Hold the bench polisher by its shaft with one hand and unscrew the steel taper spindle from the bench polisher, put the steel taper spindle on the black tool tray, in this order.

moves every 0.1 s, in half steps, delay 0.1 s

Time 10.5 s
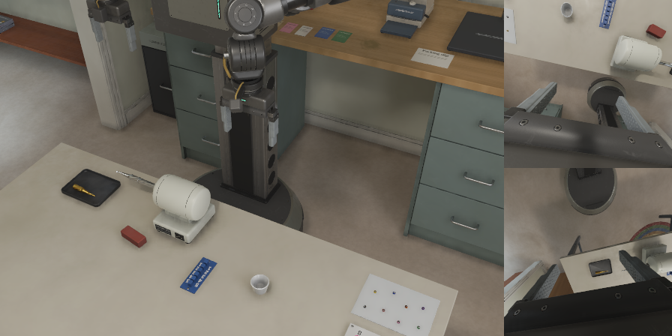C541 R405687597500600500587500450110e362592638 L497701506500600500413500550110e550618535

hold
B501500503
B503500512
B506500524
B508500537
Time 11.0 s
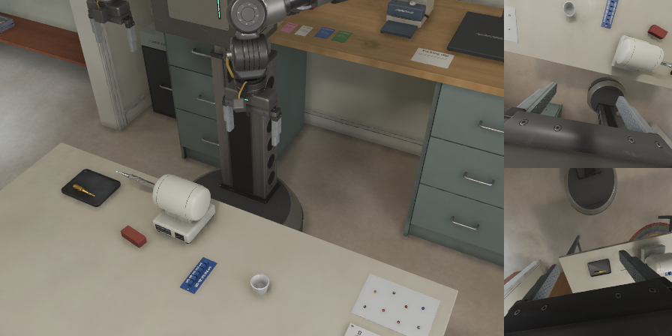C541 R406687596500600500588500452110e362592636 L500700506500600500412500548110e552618535

L504502499 B511500548
R504500496 B513501558
L504500499 B516501566
L503500500 B517501572
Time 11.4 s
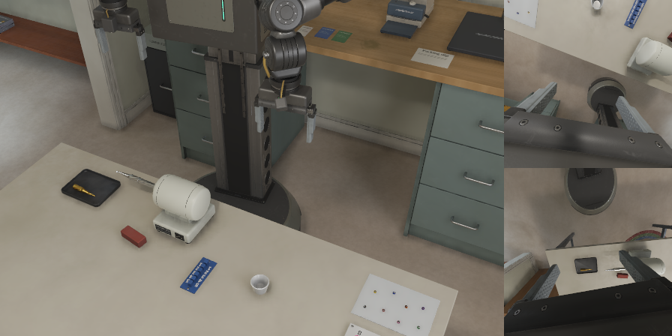C541 R416687579500600500595500468110e367592610 L525700507500600500405500532110e571618546

B518501576
B518501579
B519501580
B518501578
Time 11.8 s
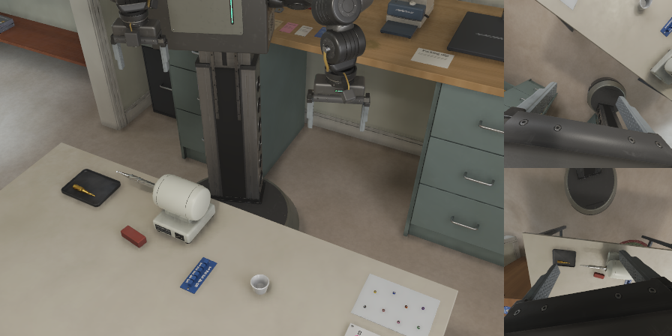C541 R434687560500600500600500490110e378592580 L556701515500600500400500510110e592618563

L501500501 B518501575
B516501569
B515501562
B513501553
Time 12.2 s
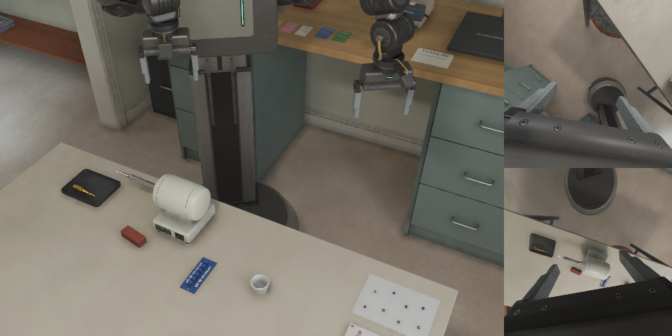C541 R453687547500600500599500511110e395592555 L582701529500600500401500489110e608618583

L497498500 B510501542
B507501532
R496500501 B505500519
L497498500
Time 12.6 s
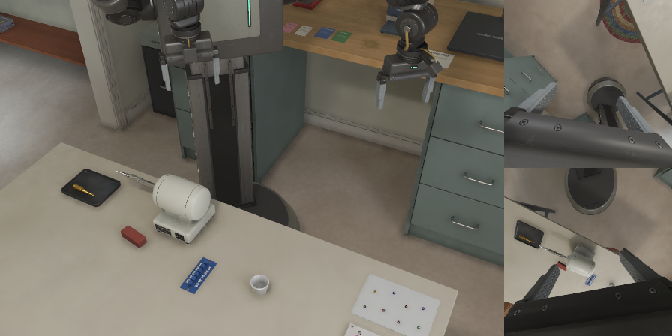C541 R464687542500600500598500521110e404592544 L594701537500600500402500479110e613618594

R496500501 L496498499
hold
hold
L500500500
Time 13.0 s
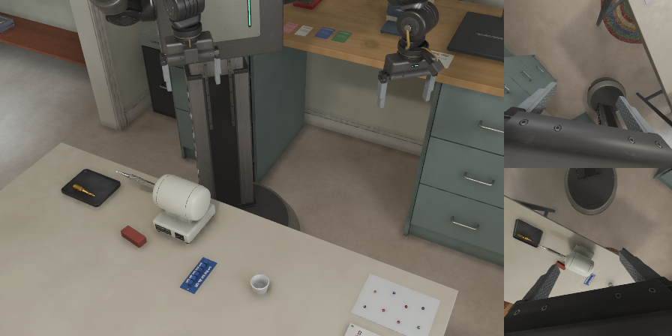C541 R463687542500600500598500521110e404592544 L593700536500600500402500479110e613618593

hold
hold
hold
hold
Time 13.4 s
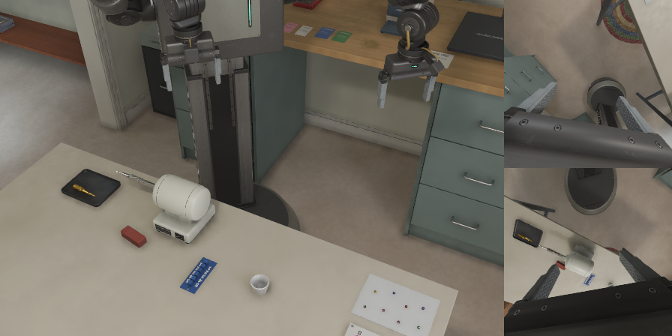C541 R463687542500600500598500521110e404592544 L593701536500600500402500479110e613618593

hold
R500500500500502500460 L497500500500502500460
R494502497501506499460 L482502499497508503460
R489504494506514497460 L462504499493516507460
R480508492508522497460 L438508497487526510460
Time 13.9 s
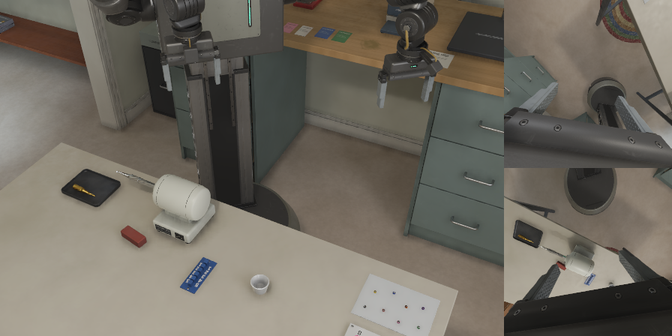C541 R463688542501600501598499518095e402593543 L591701536498600499401498483092e614619593

R473510487510530496460 L419510496483534511460
R467516482513536496467 L402516496482542513470e506512497
R463520480516540496500 L391520496479544513500e501512490
R460524477516540496500 L388522496476544513500e497514483
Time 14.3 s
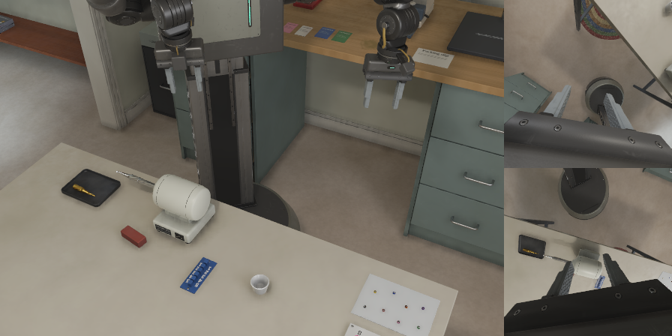C541 R458690540504600507600496499047e395597540 L576703535490599490401491505055e615621593

R458526475517540497500 L387524497475542511500
R458526475516540499500 L388524499476540510500
R456530476517540500500 L390526497475540509500
R456532473517540500500 L390528497473540507500e476522451
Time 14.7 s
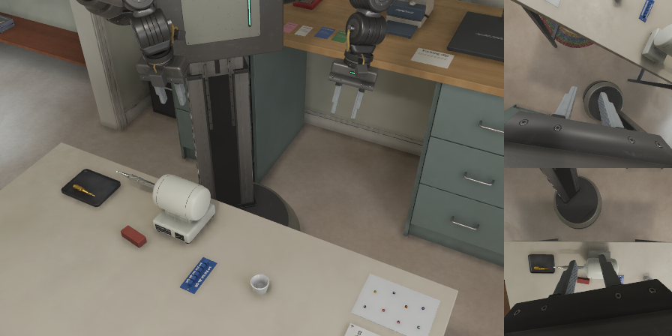C541 R448696534510598518594496466040e381607536 L550709535477595477409488540041e612625585

R455534472518540501500 L390530497472538506500e466520443
R455534472520540503500 L391530499472536506500
R455536475520540503500 L391530499470536504500
R456538473520538506500e465550490 L391532499469536503500
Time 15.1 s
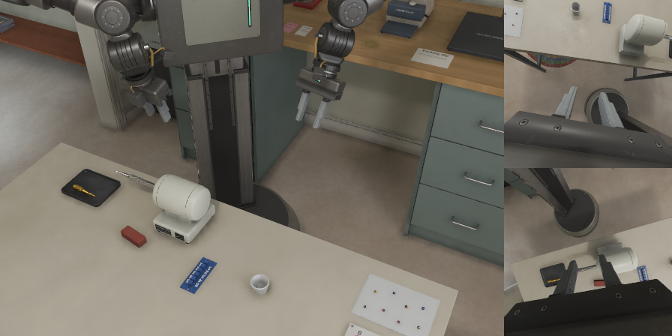C541 R439703528516595528580504441040e372617535 L528715534467588466423495564041e604630573

R458538475520538506500e467552490 L391532499469534500500
R458540475521538507500e473548490 L393532497469532500500
R456540476521538507500e476552490 L393534497466532500500
R460540477523536508500e480554489 L394536499465532499500
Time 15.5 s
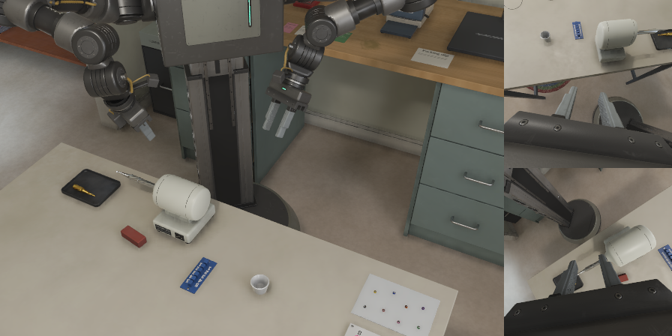C541 R430711523521590537560518422040e366627533 L505721534457579457441512580041e590641557

R465540479523536508500e484550490 L397536499463532497500
R466540480523534511500 L397534496460530497500
R465542482523534511500 L395536497458530494500
R469540483523534511500 L395536497456530493500e448638479
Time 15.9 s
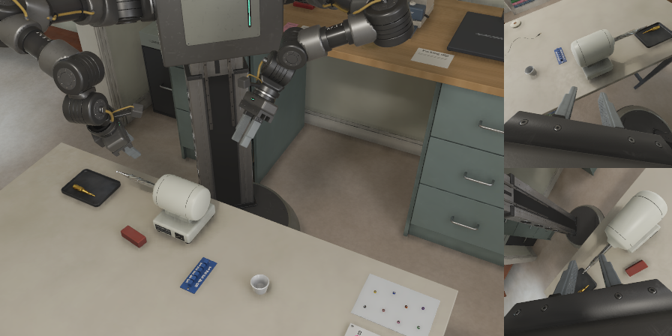C541 R422719518526585546537535414040e364636530 L484728533448568448460535585041e575660547

R470538487524534513500 L400536496455530494500e466644500
R476534490521530513500 L411534496456526493500
R484530493520526511500 L425530493459522493500
R486530494520524511500 L429528494459520493500e470632533
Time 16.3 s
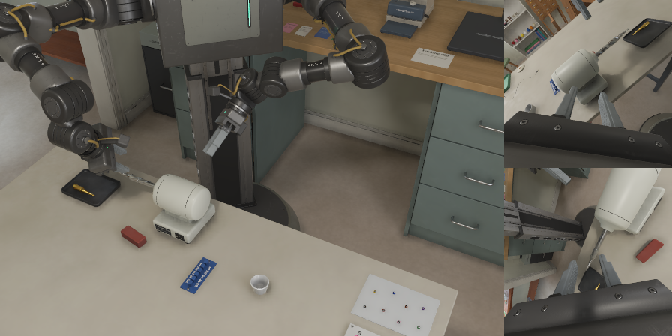C541 R417727516530579553514551415040e365643528 L464736532440554441479561576041e568688549

R486530497521524513500 L432526492456518490500e453604527
R486530497521526513500 L434526490453518490500e438580520
R489532500524528516500 L436526487449518489500e429566517
R492532503527528516500 L441526486445518487500
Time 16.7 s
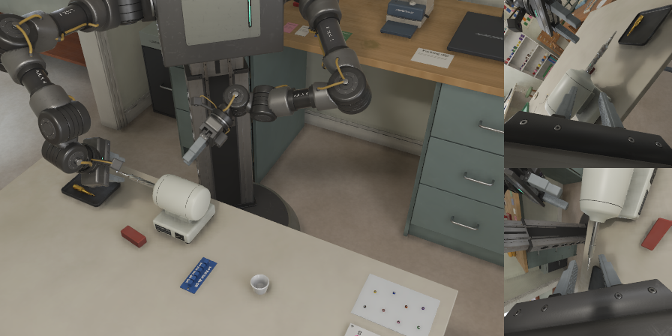C541 R414733515534573559494564424040e368649525 L450741531435540435493582557041e557705553

R497530506525526517500 L452522486445514487500e442562527
R501526507524524516500 L463518486452512489500e463566537
R504518510518518513500 L477514489462508490500e477550531
R506512508513512510500 L489508492470504493500
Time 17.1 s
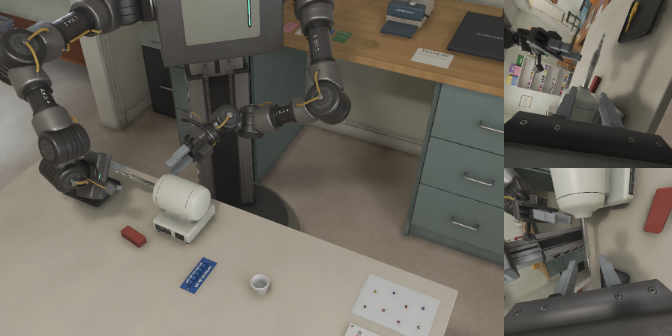C541 R413739516537566565473575440040e372656522 L440745528431522431506597525041e548716558

R503506506507506504500 L496504496482502496500
hold
hold
L499500501
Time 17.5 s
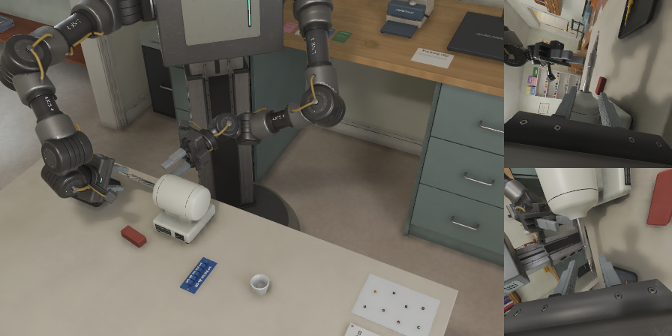C541 R414741517538564567468577444040e372657522 L439746527431517430509599515041e547718559

hold
L500500500
R501502501500500500490 L499500496500500500490
R507506507 L492500489
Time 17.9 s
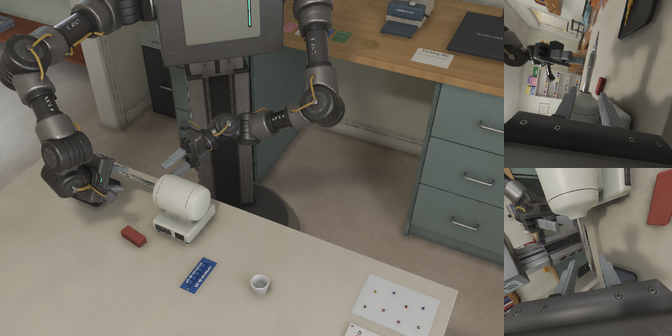C541 R414741517538564567468577444040e372657522 L439746527431517430509599515041e546718559

R511512517 L482502482
R516520527 L475504475
R517526531 L469506469
R518528533e482518510 L466506466
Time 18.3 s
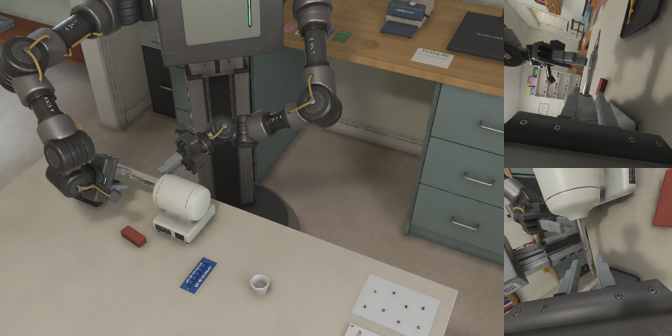C541 R416744521538564567468577444030e369661524 L435747522431516430509599515031e542717558

R517526528 L470506470
R514520523 L479504479e477492494
R510512516 L486504486
R504506507
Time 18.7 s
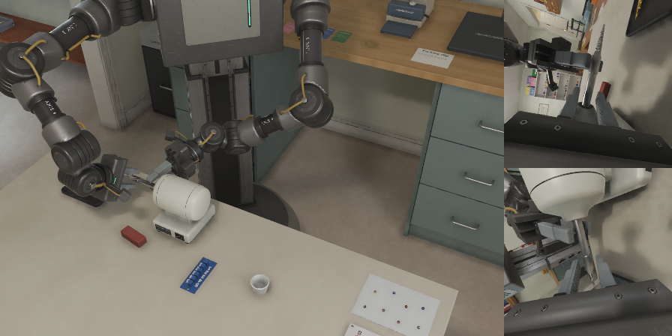C541 R419749526538564567468577444030e367663525 L429748517431516430509599515031e537716558

L499500499
hold
R500498500500500500470 L501498501500500500470
hold
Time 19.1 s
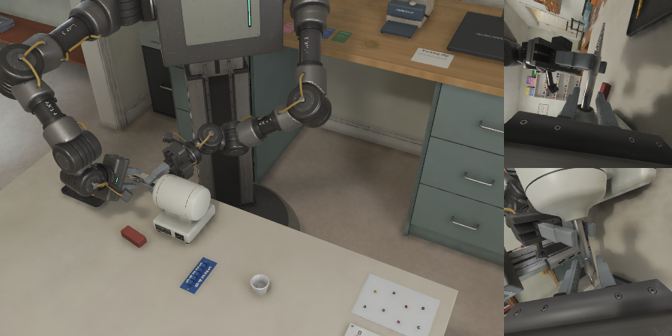C541 R420749527538564567468577444030e367664525 L429748516431517430509599515031e537716558

L500500500
hold
hold
hold
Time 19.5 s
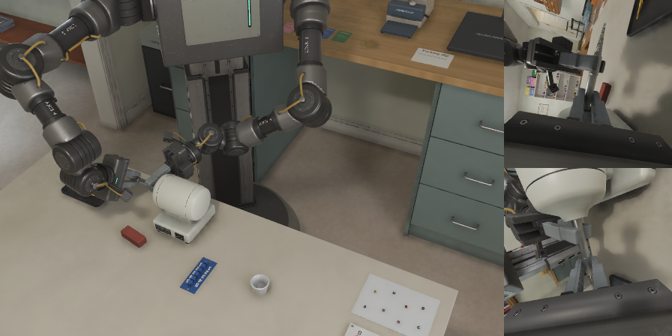C541 R419749527538564567468577444016e367664525 L429748516431516430509599515014e537716558

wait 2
R500500500493500504500 L500500500
R500500500486500509500
R500502500479500513500
R500502500473500516500
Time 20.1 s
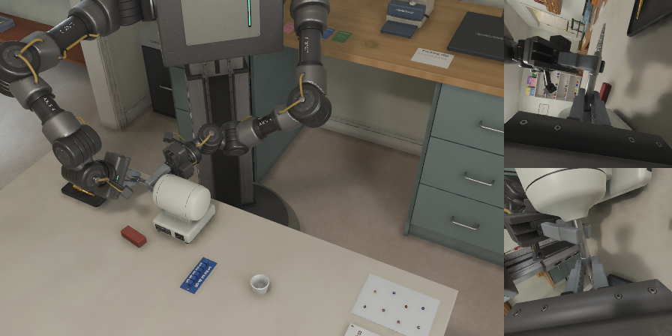C541 R419749526534572561465570437016e364662527 L429748516430516430508599514014e537716558

R500502500469500517500
R500502500467500518500
R500500500469500517500
R500500500470500516500
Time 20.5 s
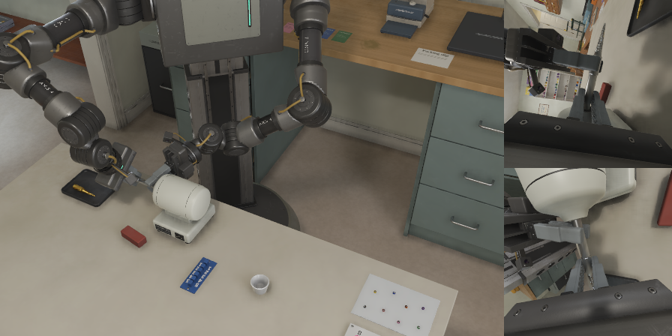C541 R419750526524588542457548424016e359658530 L429748516430516430508599515014e537716558

R500500500476500513500
R500500500483500509500
R501500501490500504500
hold
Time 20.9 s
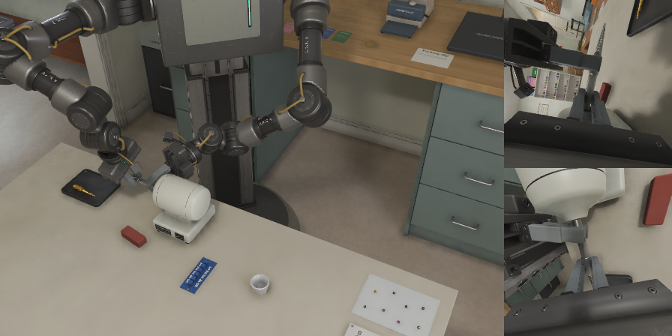C541 R419750526517594529453534418016e359656530 L429748516430517430509599515014e537716558

hold
R501498501501500499510
R501498501501500499506
hold
hold
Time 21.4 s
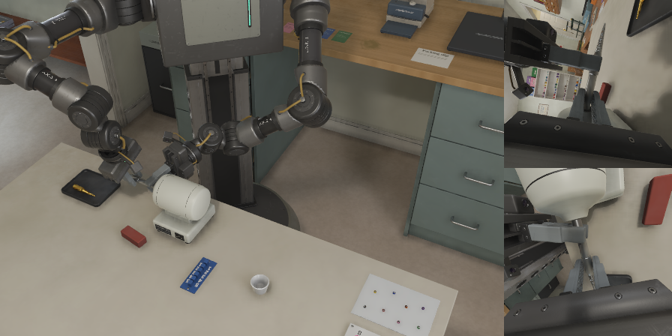C541 R419750526517594530454534418022e358656530 L429748516430517430509599515014e537716557

R499502499
R497502494
R494504492
R497512497501500499500
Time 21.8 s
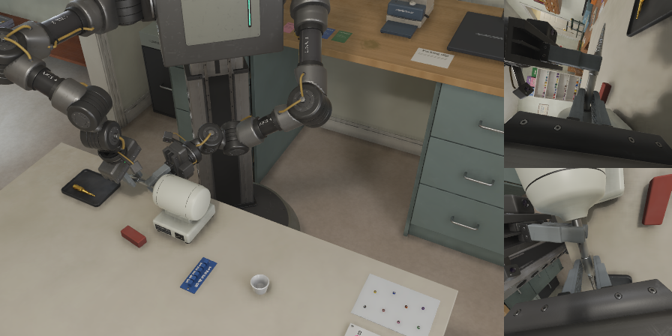C541 R419750525517594530454534418022e358656530 L429748516430517430509599515014e537716557

R501522504504500499500
R504534510507500496500
R507542513508500494500
R509546517510500496500
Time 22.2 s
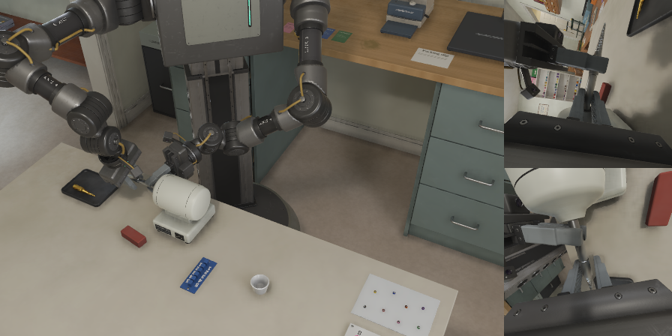C541 R420755527520592534455539420023e359661530 L429748516430517430509599515014e537716558

R507544518510500496500
R507538516507500496500
R506528514506502497500
R507512516
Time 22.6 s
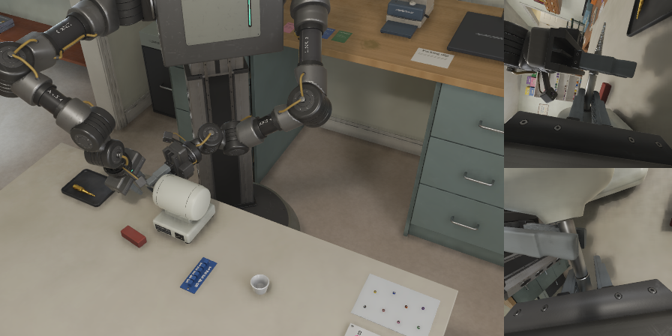C541 R422762531522589539456545422023e361666529 L429748516431517430509599515014e537716558

R509496517501500499500
R506484511503500497500
R500476500504500496500e496482499
R496464493507500496500
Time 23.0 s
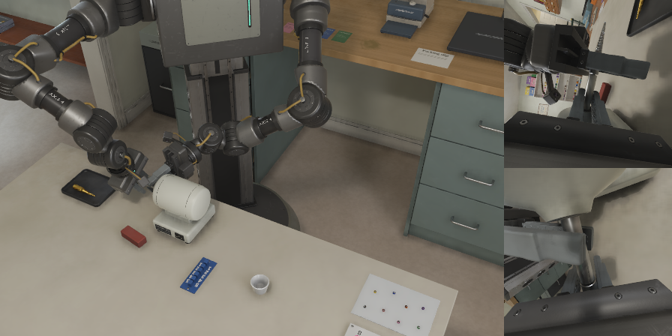C541 R422762533523588541456547423023e360666529 L429748516430517430509599515014e537716557

R493456487508500494500
R491452486508500494500
R490454484508500494500
R491460486508498494500
